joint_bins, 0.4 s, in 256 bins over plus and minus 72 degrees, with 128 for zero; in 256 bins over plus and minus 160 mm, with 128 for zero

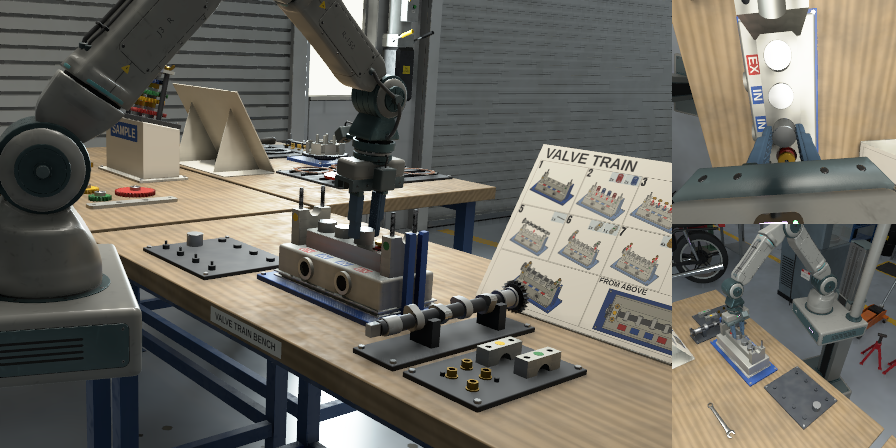R joints 0 34 17 99 -6 48 -91, 563 131 945, -3 7 -100, 94 33 -1, 32. Torso joints 528. Base. Camera 49 -1123 1244, 34 92 -21, 94 -34 4

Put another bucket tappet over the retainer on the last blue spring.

122 128 124 129 122 127 135 1 128 128 128 128
